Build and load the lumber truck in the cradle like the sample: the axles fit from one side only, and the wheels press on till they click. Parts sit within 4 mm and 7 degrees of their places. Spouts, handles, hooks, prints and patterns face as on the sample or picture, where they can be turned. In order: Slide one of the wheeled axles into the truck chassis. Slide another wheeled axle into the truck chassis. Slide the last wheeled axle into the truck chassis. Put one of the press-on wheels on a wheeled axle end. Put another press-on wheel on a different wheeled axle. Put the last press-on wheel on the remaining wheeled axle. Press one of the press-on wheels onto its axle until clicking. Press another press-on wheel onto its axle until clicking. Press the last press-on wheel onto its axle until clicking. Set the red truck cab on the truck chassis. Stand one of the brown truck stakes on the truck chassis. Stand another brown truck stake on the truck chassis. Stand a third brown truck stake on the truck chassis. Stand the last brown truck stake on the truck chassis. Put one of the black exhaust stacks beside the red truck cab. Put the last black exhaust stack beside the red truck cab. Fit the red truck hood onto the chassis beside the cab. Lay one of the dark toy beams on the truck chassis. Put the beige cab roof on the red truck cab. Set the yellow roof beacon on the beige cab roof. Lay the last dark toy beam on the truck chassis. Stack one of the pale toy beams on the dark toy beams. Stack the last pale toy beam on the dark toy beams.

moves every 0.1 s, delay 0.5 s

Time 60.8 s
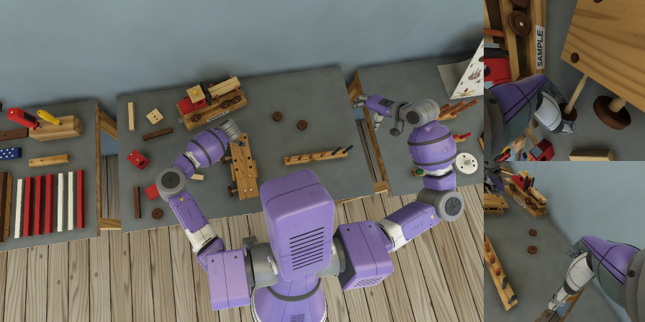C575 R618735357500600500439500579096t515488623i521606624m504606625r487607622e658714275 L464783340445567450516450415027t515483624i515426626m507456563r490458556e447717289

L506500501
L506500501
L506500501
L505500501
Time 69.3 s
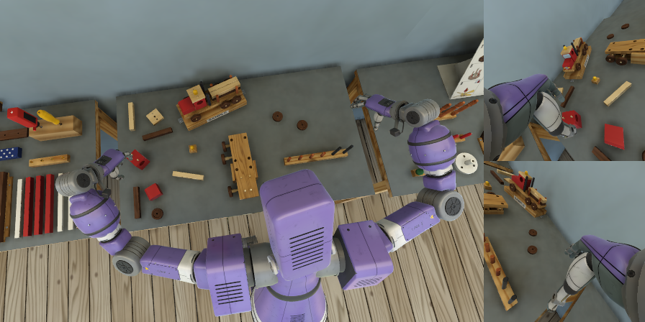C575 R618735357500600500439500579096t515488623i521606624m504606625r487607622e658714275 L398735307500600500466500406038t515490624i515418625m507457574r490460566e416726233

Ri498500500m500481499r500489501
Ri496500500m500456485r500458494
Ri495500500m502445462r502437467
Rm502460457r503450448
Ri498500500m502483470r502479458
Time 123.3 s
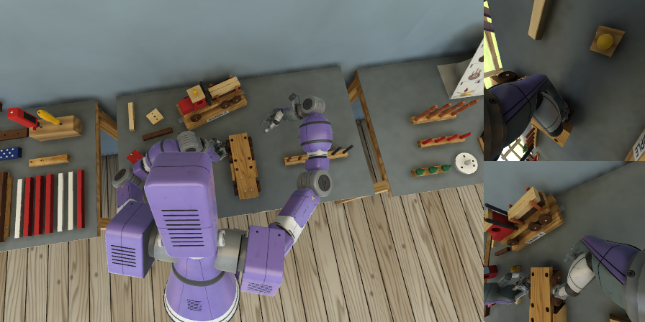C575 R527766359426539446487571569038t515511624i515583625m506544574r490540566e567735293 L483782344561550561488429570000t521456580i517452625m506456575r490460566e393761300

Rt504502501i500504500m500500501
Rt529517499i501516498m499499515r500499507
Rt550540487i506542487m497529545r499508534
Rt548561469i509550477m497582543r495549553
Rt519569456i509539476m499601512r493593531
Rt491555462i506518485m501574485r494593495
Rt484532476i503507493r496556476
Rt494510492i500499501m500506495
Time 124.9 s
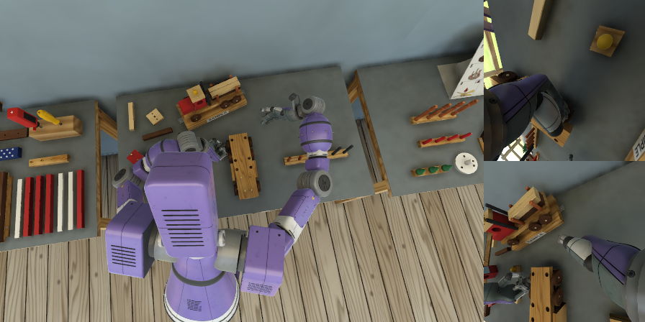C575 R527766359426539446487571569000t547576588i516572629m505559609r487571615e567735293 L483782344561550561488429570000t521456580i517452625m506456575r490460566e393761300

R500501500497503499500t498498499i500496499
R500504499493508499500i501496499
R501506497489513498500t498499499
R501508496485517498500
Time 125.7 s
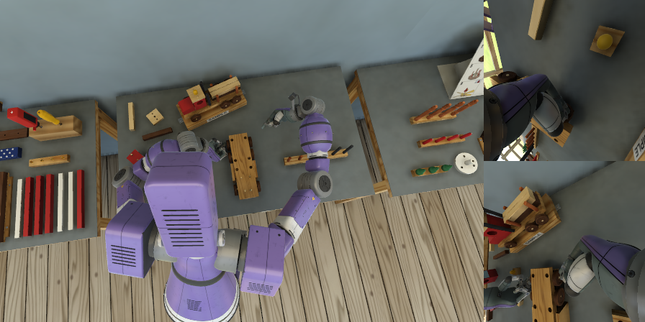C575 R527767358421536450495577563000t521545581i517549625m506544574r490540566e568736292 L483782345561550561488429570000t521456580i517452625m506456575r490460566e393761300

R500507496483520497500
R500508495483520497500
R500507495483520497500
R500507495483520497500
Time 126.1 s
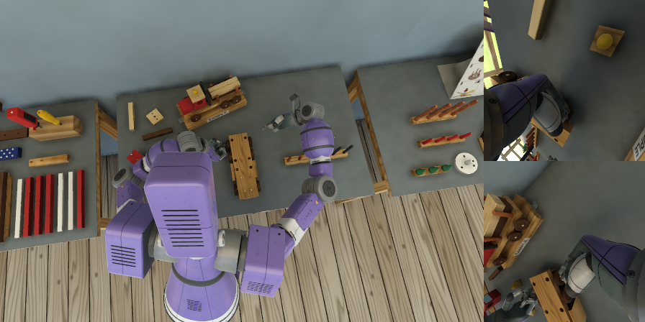C575 R527770357411530467514590542000t521545581i518548625m506544574r490540566e572737287 L483782344561551561488430570000t521456580i517452625m506456575r490460566e393761300

R500507495483520497500
R499507495483520497500
R499507495483520497500
R499507495483520497500
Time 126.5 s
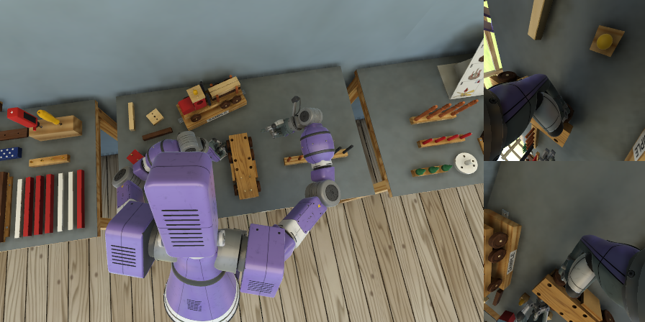C575 R527774356405529489528596509000t521545581i518548625m506544574r490540566e575738284 L483782345561550561488429570000t521456580i517452625m506456575r490460566e393761300

R499507496483520497500
R498507496483520497500
R498507496483520497500e502497499
R498506496483520497500
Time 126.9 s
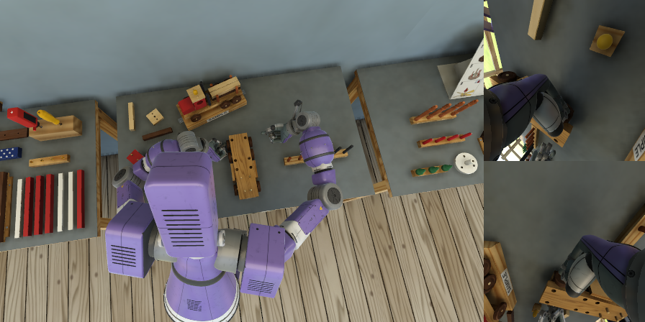C575 R526777354406533510530593477000t521545581i518548625m506544574r490540566e577739281 L483782345561550561488429570000t521456580i517452625m506456575r490460566e393761300

R495505496484519498500
R488505495486517498500
R482504495490512498500
R480502495495506499500
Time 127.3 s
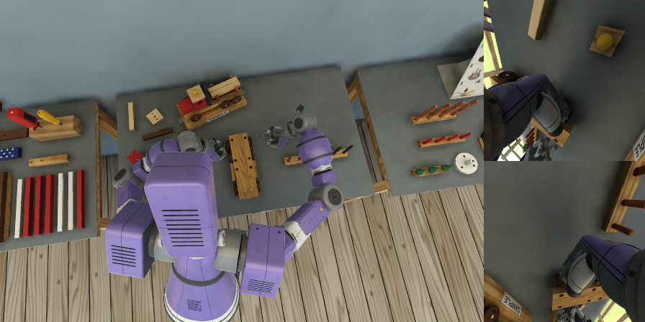C575 R526780353413542527523582448000t521545581i518548625m506544574r490540566e577739280 L483782345561550561488429570000t521456580i517452625m506456575r490460566e393761300

R484501497
R491500498
hold
hold
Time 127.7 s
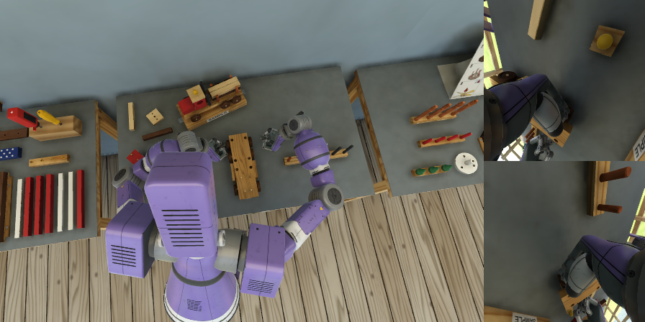C575 R521782352422550537513571431000t521545581i518548625m506544574r490540566e577739281 L483782345561550561488429570000t521456580i517452625m506456575r490460566e393761300

hold
hold
hold
hold
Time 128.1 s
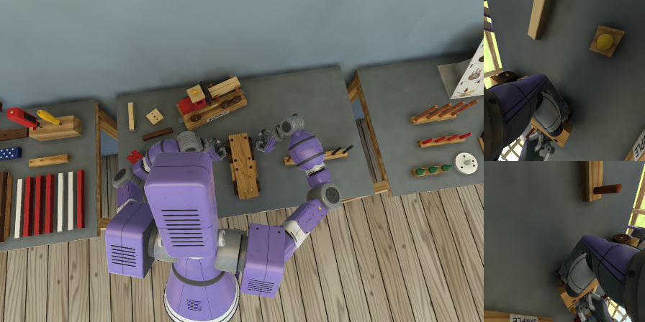C575 R518782351422550537512571430000t521545581i518548625m506544574r490540566e576740281 L483782345561550561488429570000t521456580i517452625m506456575r490460566e393761300

R496500500 L501500502
R491500500 L503499503501500499500
R489500499 L506499503
R489500498 L509500502
R486500498i499503501 L513500502
R483499498 L515499502500500499500
R482499499 L514497503
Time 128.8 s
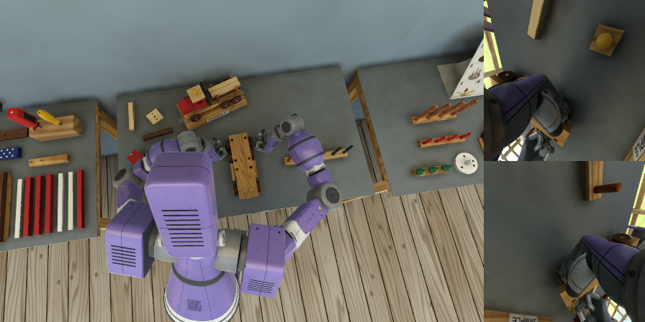C575 R516782351422550537512571430000t521545581i518547624m506544574r490540566e576740282 L484782345561550561488429570000t521456580i517452624m506456575r490460566e393761300

hold
R482500501500497502500i497510504 L512498505
R483500501i497511504 L511498505
R488499502i497513504 L506498504i498491504
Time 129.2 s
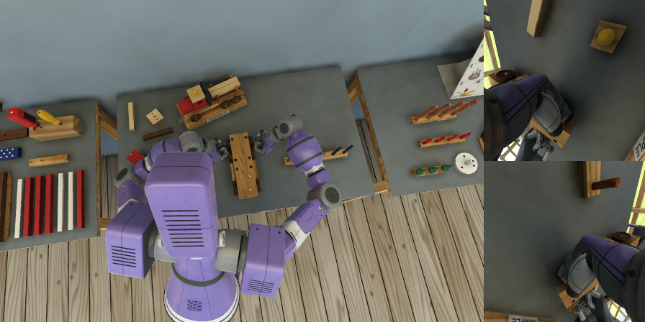C575 R516782350423551539512570430000t521544580i519541622m506544574r490540566e576740281 L485783345560551562488430570000t521456580i519460622m506456575r490460566e395761300

R494499503i497514505 L499498503i498489504r500500501
R500500503i496515504 L494499501i498488504
R506501502i497510503 L491500499i498489503e493501494
R507501501i497509502 L493500498i499492502
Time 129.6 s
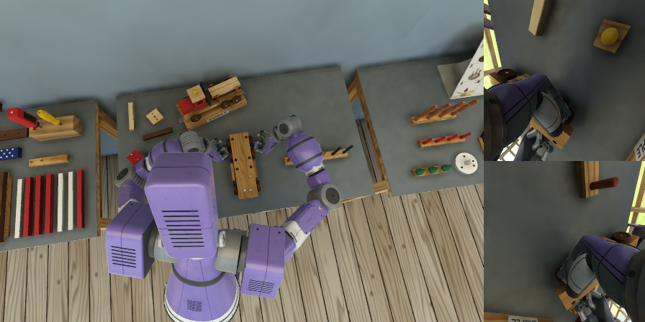C575 R516782350423552538512570430000t521544580i519540622m506544574r490540566e576740281 L485782345560551562488430570000t521456580i519460622m506456575r490460566e395761301

Ri500499500 L497500499i500501500r500500499
Ri501495499 Li500503499
Ri501495498
R502498500 L498499500i500502499
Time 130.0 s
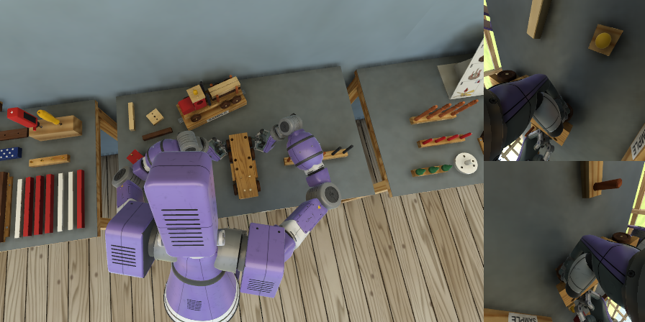C575 R517782351422550537513571430000t521544581i516552626m506544574r490540566e575740282 L482782345561550562487429569000t521456580i517449626m506456575r490460567e392761299

R512492502 L492495498i500501500
R521482504 L485491497
R519469503i500502501 L483490497
R509460501 L486492497
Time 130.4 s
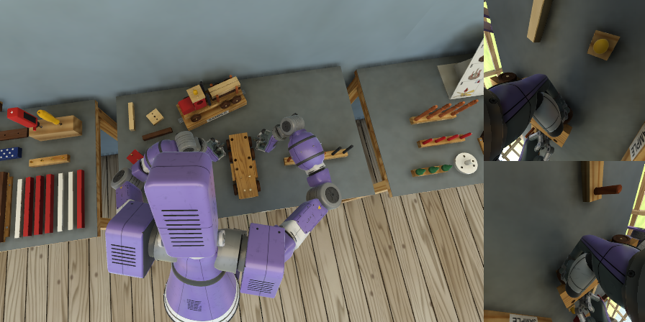C575 R518782351422550537513571430000t521544580i517548625m506544574r490540566e576740282 L482782345561550562488429570000t521456580i517451625m506456575r490460566e392761298

R503464500 L492495498
R501472500
R500485500
hold
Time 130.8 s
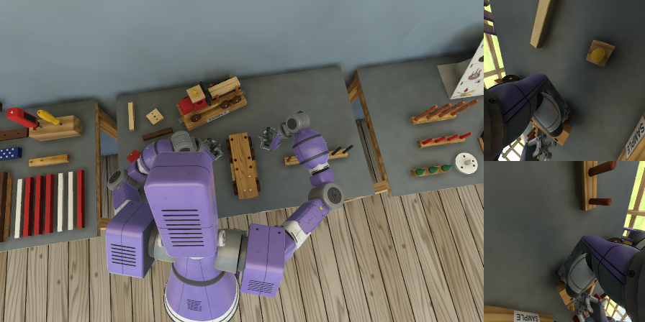C575 R524775352422550537512571430000t521544580i518546624m506544574r490540566e578736281 L477779344561550562487429569000t521456580i517452625m506456575r490460566e387759297

hold
hold
hold
hold
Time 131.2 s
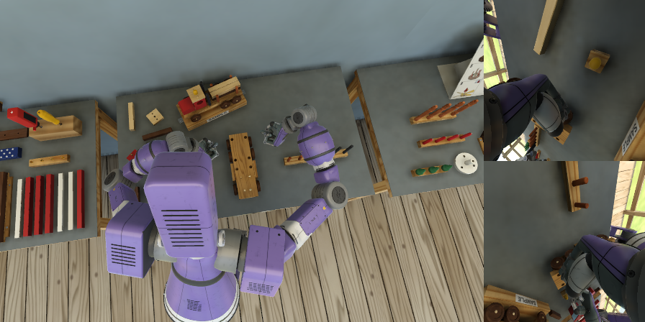C575 R525763352422550537513571430000t521544580i518548625m506544574r490540566e579732283 L475778343561550562487429569000t521456580i517452625m506456575r490460566e385758297

hold
B496500500
B484501500
B468502501
B454502502
B446502502
B447502501
B454502501
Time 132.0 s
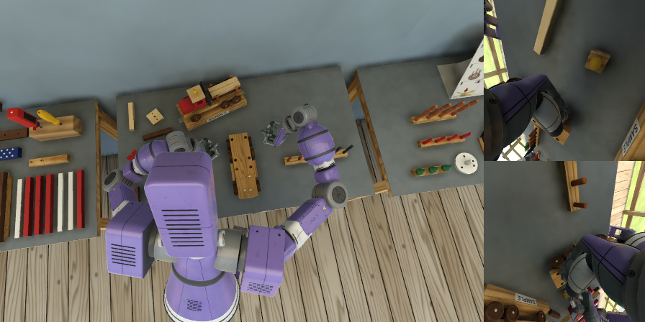C575 R525764351422550536512570430000t521544580i518548625m506544574r490540566e578732280 L474778342561550561488430570000t521456580i517452625m506456575r490460566e385758294

B468502501
B485501501
hold
hold
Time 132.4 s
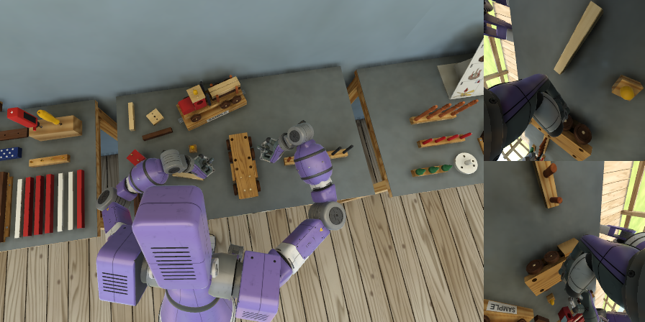C575 R520763329421550536513571430000t521544580i518548625m506544574r490540566e574732260 L470777320561550562487429569000t521456580i517452625m506456575r490460566e381758274

hold
hold
hold
hold
